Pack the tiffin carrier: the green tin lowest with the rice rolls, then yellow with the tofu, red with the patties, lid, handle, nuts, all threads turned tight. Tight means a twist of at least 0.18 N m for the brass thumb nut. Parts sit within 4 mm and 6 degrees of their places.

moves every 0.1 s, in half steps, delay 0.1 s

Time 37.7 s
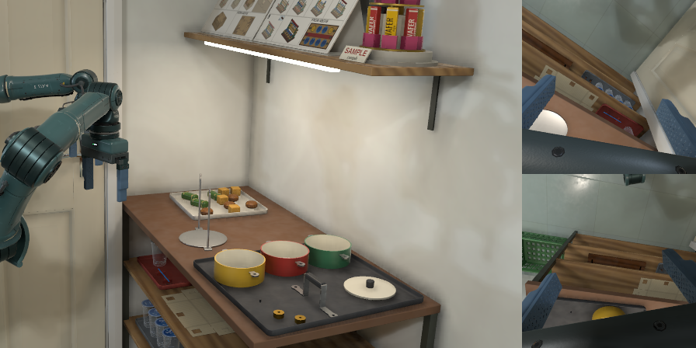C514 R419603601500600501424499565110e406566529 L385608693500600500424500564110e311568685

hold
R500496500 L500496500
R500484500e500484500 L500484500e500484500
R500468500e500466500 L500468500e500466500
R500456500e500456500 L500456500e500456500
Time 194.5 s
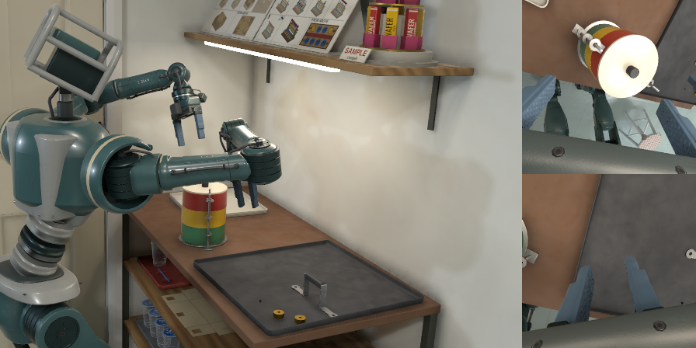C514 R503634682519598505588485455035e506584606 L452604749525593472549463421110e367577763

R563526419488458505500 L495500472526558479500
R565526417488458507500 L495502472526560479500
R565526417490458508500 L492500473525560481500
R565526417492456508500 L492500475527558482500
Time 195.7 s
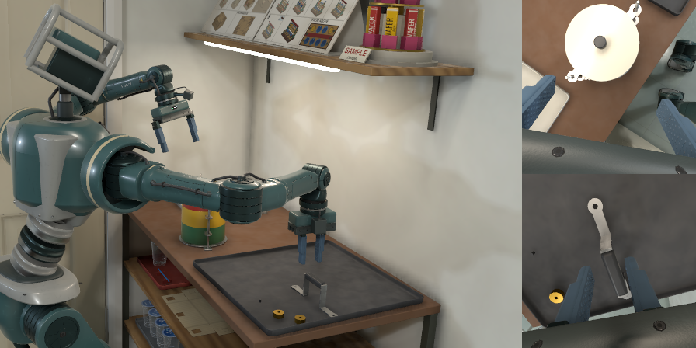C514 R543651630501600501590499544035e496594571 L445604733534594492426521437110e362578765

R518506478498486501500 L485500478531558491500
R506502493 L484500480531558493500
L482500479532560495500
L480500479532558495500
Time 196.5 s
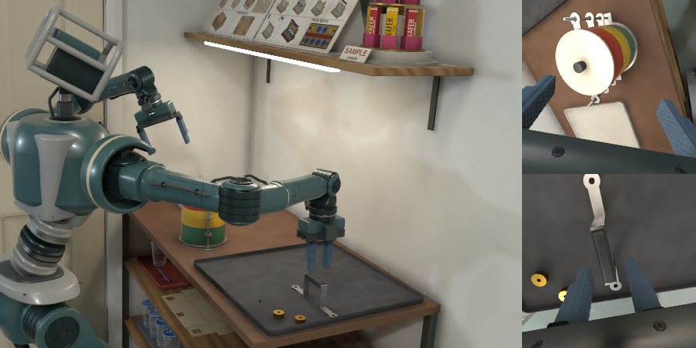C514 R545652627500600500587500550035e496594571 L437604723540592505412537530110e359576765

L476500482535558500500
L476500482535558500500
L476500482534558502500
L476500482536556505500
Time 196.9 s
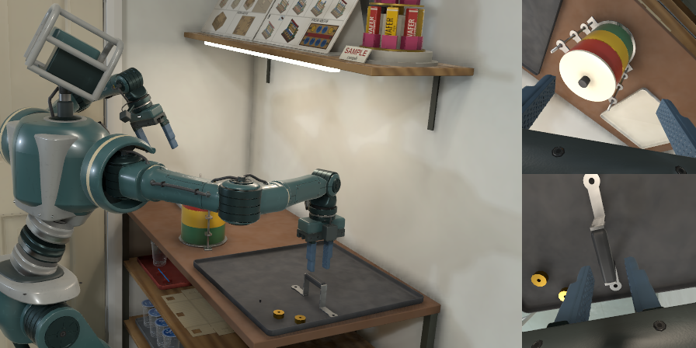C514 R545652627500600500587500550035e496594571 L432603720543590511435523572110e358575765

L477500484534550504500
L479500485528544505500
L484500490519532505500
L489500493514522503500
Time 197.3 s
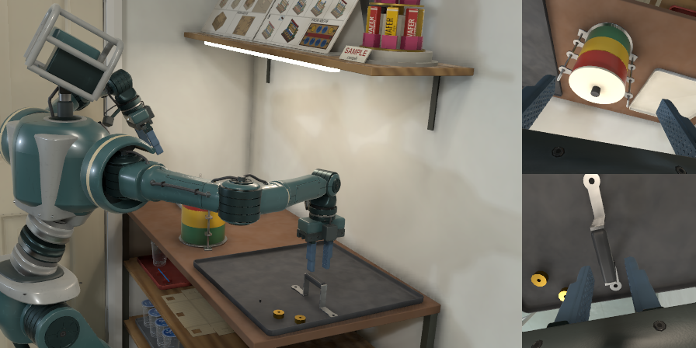C514 R545652627500600500587500550035e496594571 L428603717545588515461504592110e358574764

L495500497508510502500
hold
L500500500500500500500
hold
R498504500
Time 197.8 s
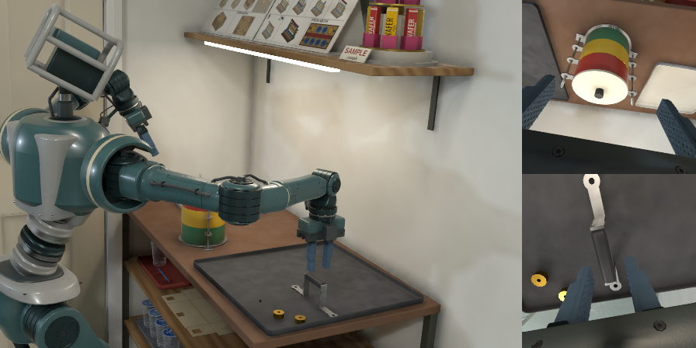C514 R545652627500600500587500550035e496594571 L427603716545588516466500594110e358574764

R496524501
R492546500500502502500
R494554501
R498546501
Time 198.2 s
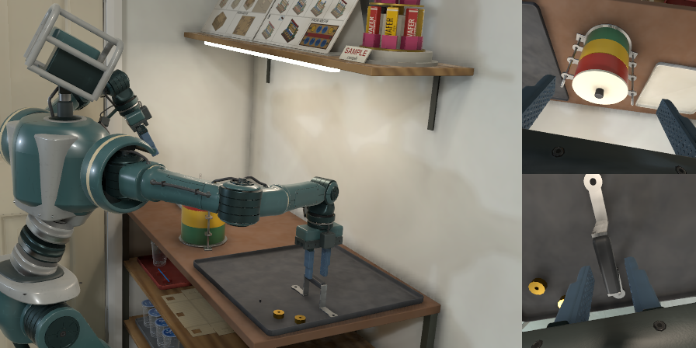C514 R544660627499600499587501549035e496595571 L427603716545588516465500594110e358574764

R498528500
hold
hold
R500498500502500500493
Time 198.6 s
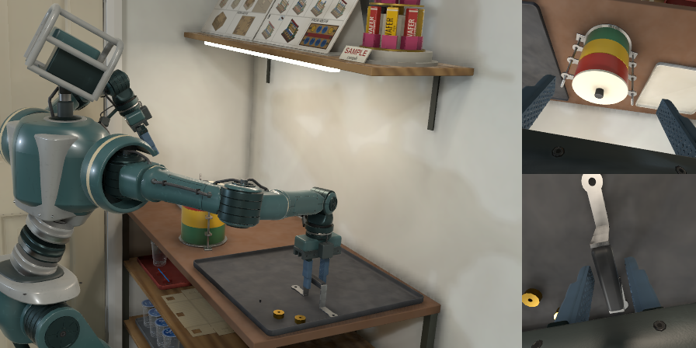C514 R544663627500600500587501549035e497596572 L427603716545588516465500594110e358574764

hold
hold
R500500500500500500493
hold
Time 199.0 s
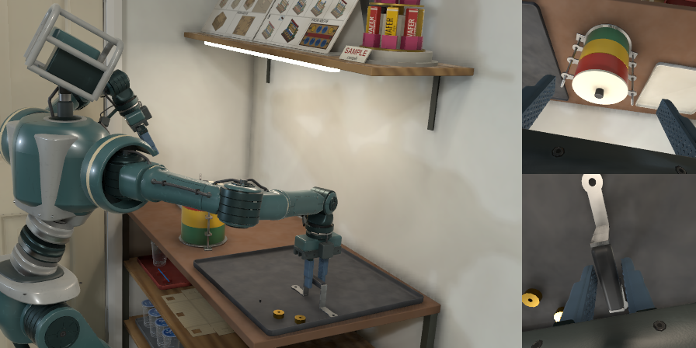C514 R544663627499600500587500549021e496596571 L427603716545588516465500594110e358574764

R500500500500500500493
hold
R500500500500500500493
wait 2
R500468502
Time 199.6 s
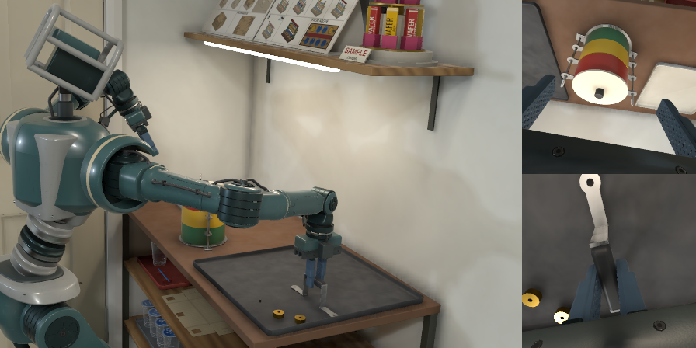C514 R544663627499600500587500549018e496596571 L427603716545588516465500594110e358574764

R499434504
R489410518500502498500
R476404531498504500500e504478509 Le500500500
R461414552498504500500
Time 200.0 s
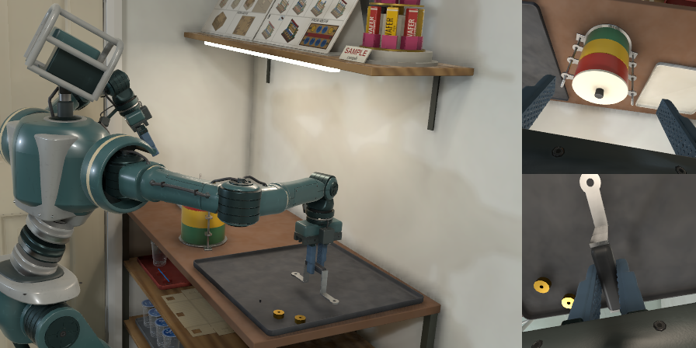C514 R542649630500600501588500548018e496593571 L427603716545588516465500594110e358574764

R448432568500504500500
R438452577500506500500
R435462583500506500500
R432468584500506500500
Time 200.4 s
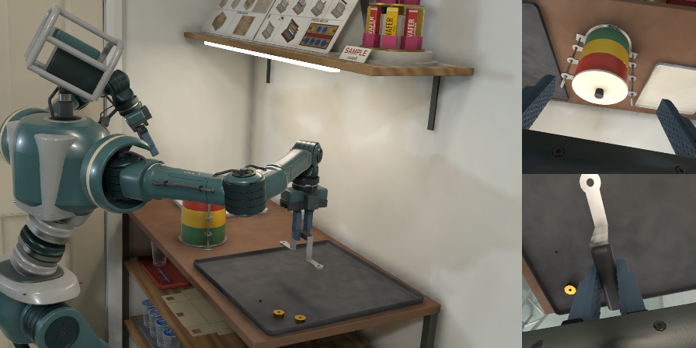C514 R531635644500600500590500545018e500590579 L427603716545588516465500594110e358574764

R434468585502506500500e519476556
R434468585502506500500e518474562
R434468585500506500500e516474570 L500500500
R432468584500506500500e513474573
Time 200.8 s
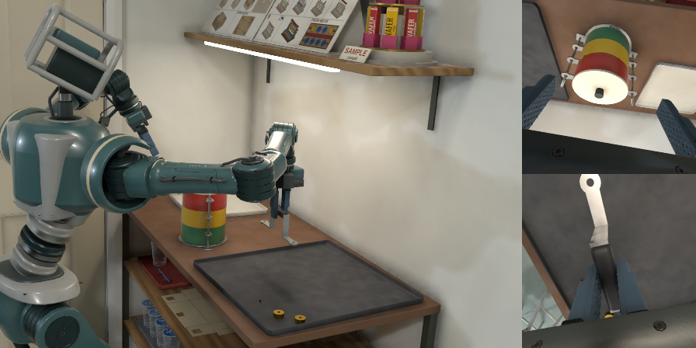C514 R516629663500600500591500541018e504585593 L427603716545588516465500594110e358574764

R432466584502506500500
R432466584502506500500
R434466587500506500500
R434466587500506500500
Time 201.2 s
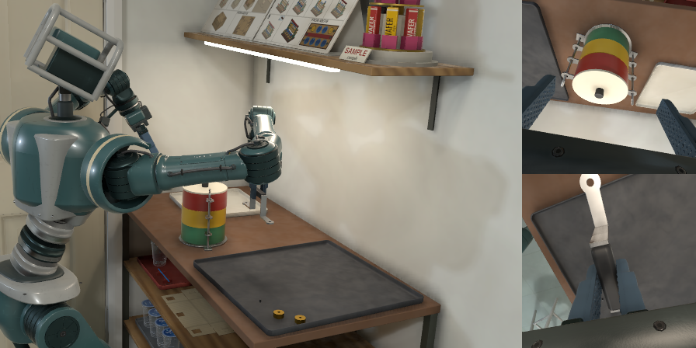C514 R502621681500600500593500536018e506579611 L427603716545588516465500594110e358574764

R434468585502506500500e485468589
R434468585502506499500
R432468584502506500500
R432466584502506500500
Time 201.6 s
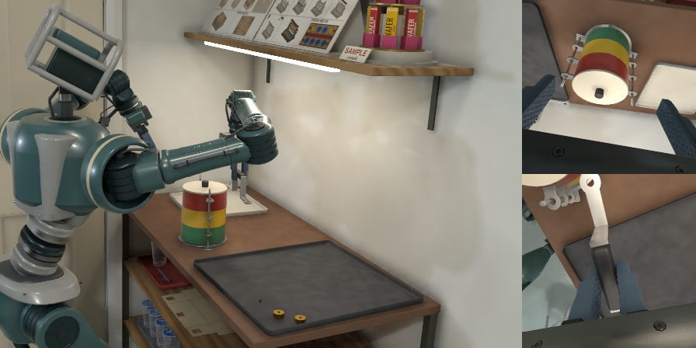C514 R488614700500600500595500532018e501572631 L427603716545588517465500594110e358574764

R432466584500506500500
R432468584500506500500
R435472583500506500500
R443492573502504499500
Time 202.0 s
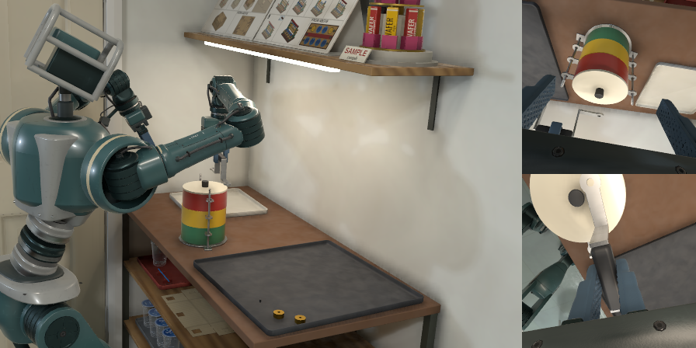C514 R474607718499600499596501528018e491568651 L427603716545588516465500594110e358574764

R453518557502504499500
R474538533
R490544514
R499532504
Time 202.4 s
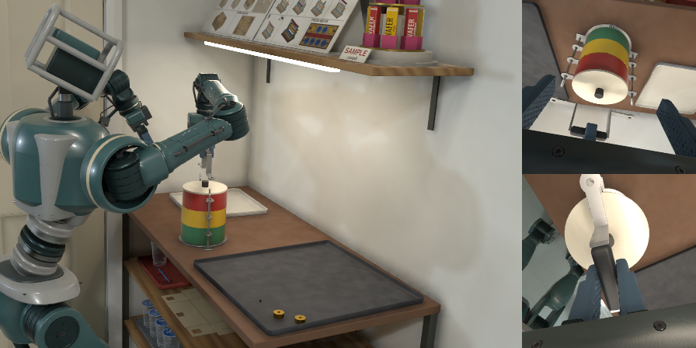C514 R466611729500600500597500525018e486570658 L427603716545588516465500594110e358574764

hold
hold
hold
R498502500
R498506501500502500500
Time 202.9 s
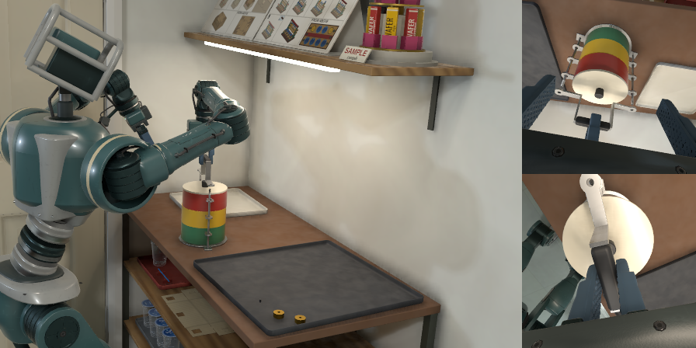C514 R466614729500600500597500525018e486571658 L427603716545588516465500594110e358574764

R498510501500504502500
R498510501
R500510500
R500510500
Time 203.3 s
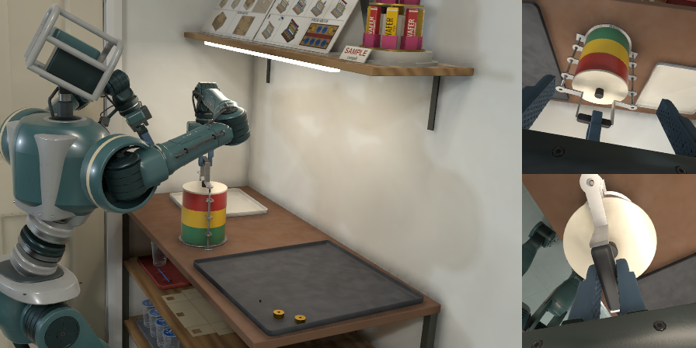C514 R465616729499600500597501524018e486572659 L427603716545588516465500594110e358574764

R500510500
R500510500
R500510498e500496498
R500510500
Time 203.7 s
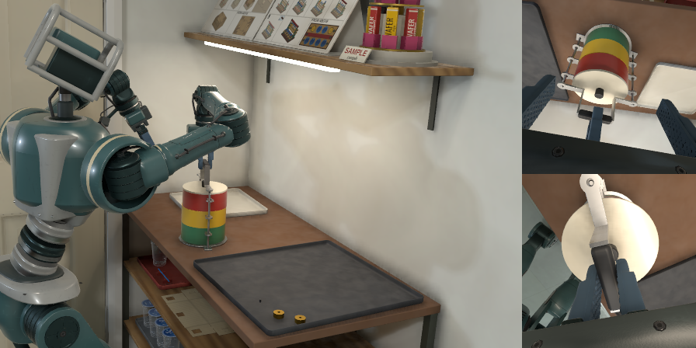C514 R465619729499600500597501524018e487573659 L427603716545588516465500594110e358574764

R500510500
R500510500
R500510500
hold
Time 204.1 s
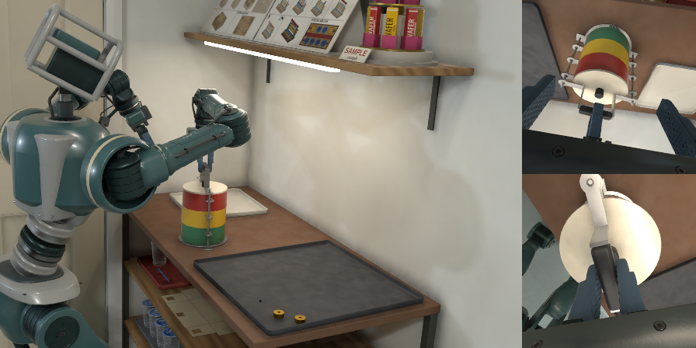C514 R465621729499600500597501524018e487573659 L427603716545588516465500594110e358574764

R501502502
R500500502
R498500500
hold
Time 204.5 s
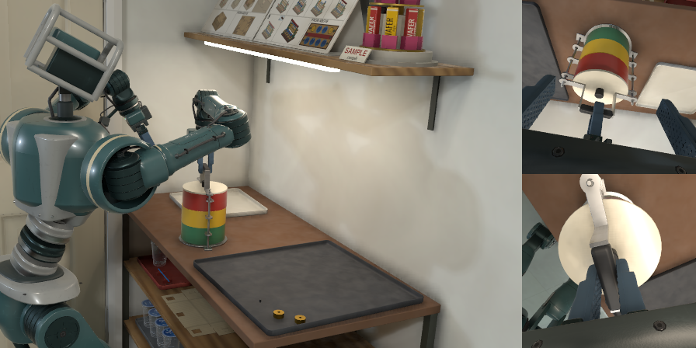C514 R465621729499600500597501524018e487573659 L427603716545588516465500594110e358574764

R499500498
R500500498500500500500
hold
hold
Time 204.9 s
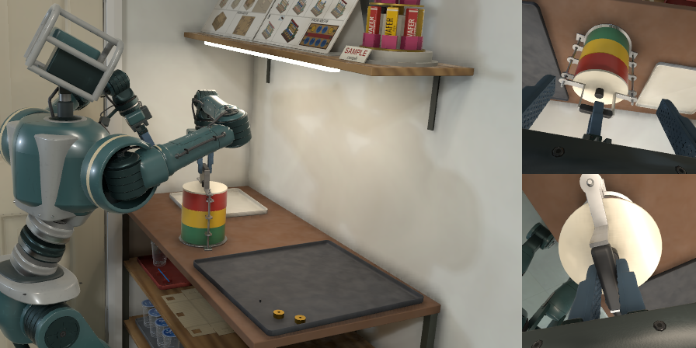C514 R465621729499600500597501524018e487573658 L427603716545588516465500594110e358574764

R500502500500500500515
hold
hold
hold
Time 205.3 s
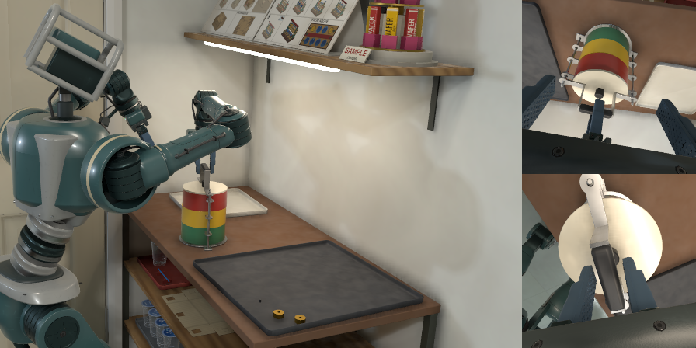C514 R465622729499600500597501524033e487574658 L427603716545588516465500594110e358574764

hold
hold
R500468498500500500505 L492500492496500509500
R504440491500496500500 L483502484493500521500
R520450460500488500500 L474502473489500530500
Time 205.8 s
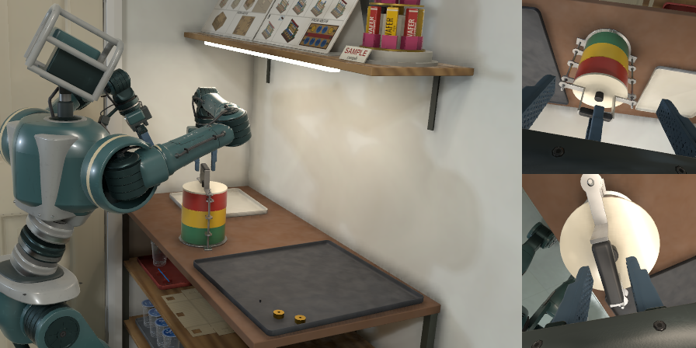C514 R465615728499600500597501525038e487571658 L425603714538591514465500594110e360573764

R536480427500478500500 L467504467484500539500e532482487
R545508408500472500500 L465502465483500543500
R546526404500470500500 L467502467486500542500e528478486
R544536404498470501500 L473502475488500532500e514472487
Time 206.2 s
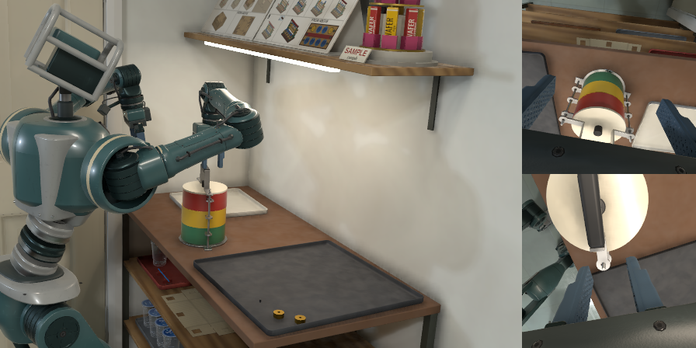C514 R474615711500600501591500542038e498572641 L418604707510599503465500594110e366569761

R545536402498470501500 L481500483493500521500e509480490
R545536402498472500500 L492500492498500510500e505494497
R546536404498472500500 L499500498499500504500
R546534406498470501500
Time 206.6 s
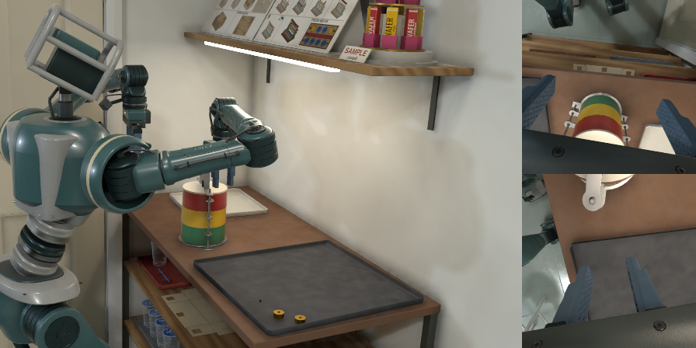C514 R483623689500600501579500561038e505578619 L416604705500600500465500594110e367567760

R544534404498470501500 L500500500
R544534404498472500500
R544534404498472500500
R546534404500470500500
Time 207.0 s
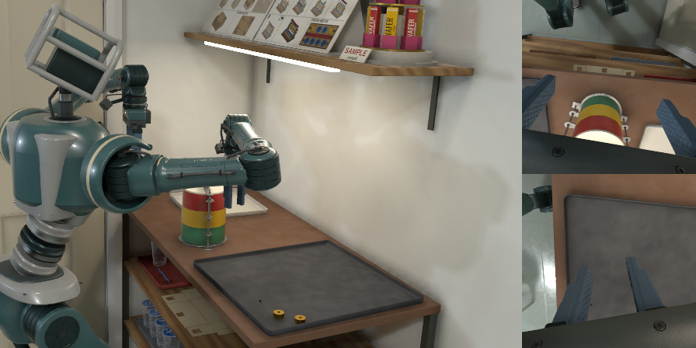C514 R492631668500600500564500577038e505586596 L416604705500600500465500594110e367567760

R546536404500470502500
R545536402498470501500
R545534402498470500500
R546534404498470500500
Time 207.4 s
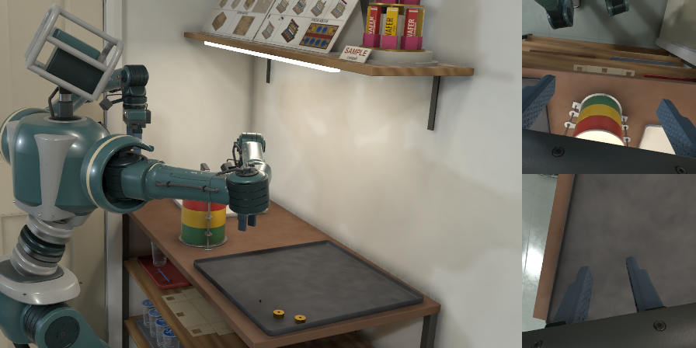C514 R502639647500600500546500589038e497592573 L416604705500600500465500594110e367567760

R544534406498470500500
R546534404498470500500
R544534404500472502500
R545536402500470502500e440512440
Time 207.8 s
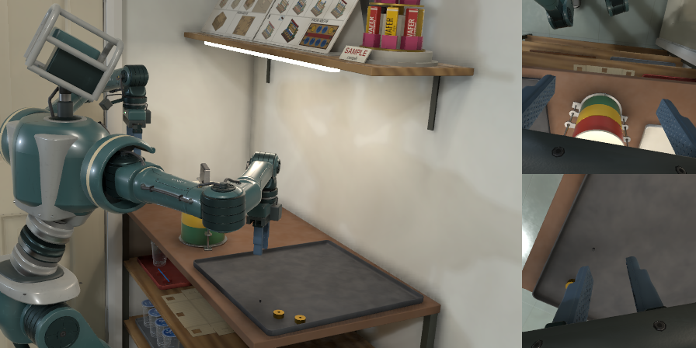C514 R511646627499600500525500597038e485595557 L416604705500600500465500594110e367567760

R546534404498470500500e446514450 Le502502499
R543538408498472500500e450514459
R538540419500474500500
R526546443500482500500
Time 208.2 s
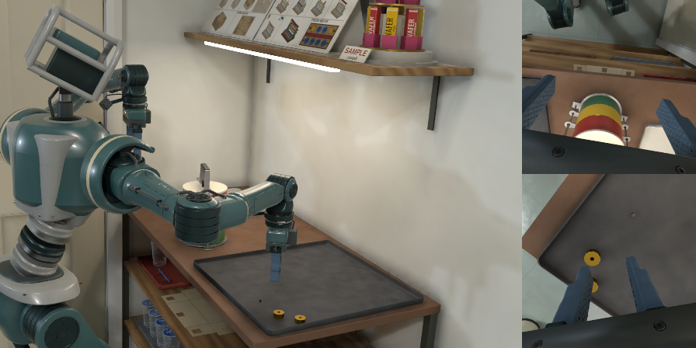C514 R520654607500600501505499600038e475598548 L416604705500600500465500594110e368567760

R511546472498490500500
R504530491
hold
R500500500
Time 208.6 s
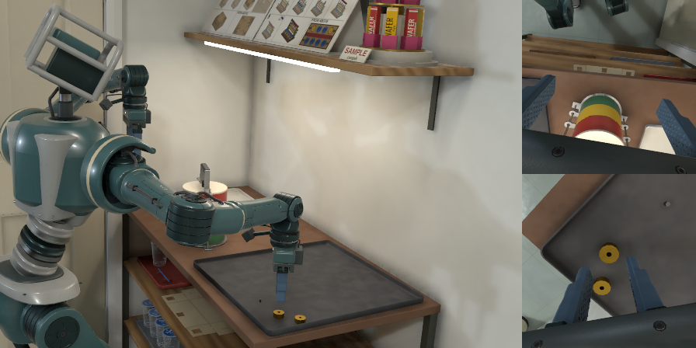C514 R522661603500600500501500600038e474597547 L416604705500600500465500594110e368567760

hold
R500504502
R500528502
R498552501
R498560500
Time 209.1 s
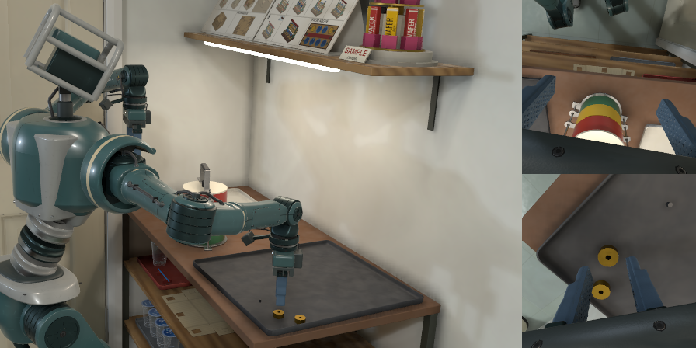C514 R522667603500600500501500600038e475597548 L416604705500600500465500594110e368567760

R500552500
R500530500
hold
hold
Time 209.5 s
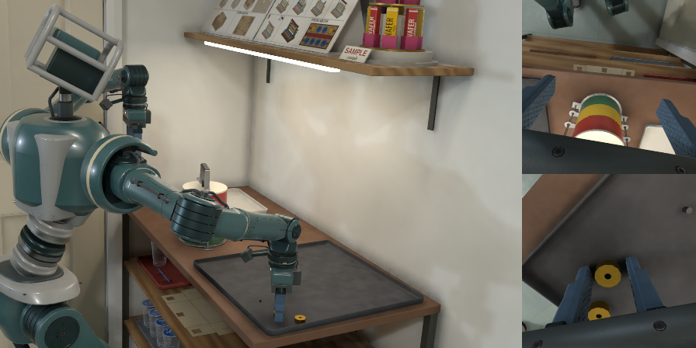C514 R522674603500600500501500600038e476597549 L416604705500600500465500594110e368567760

R500498500502500500495
hold
R500500500500500500500
R500500500500500500495
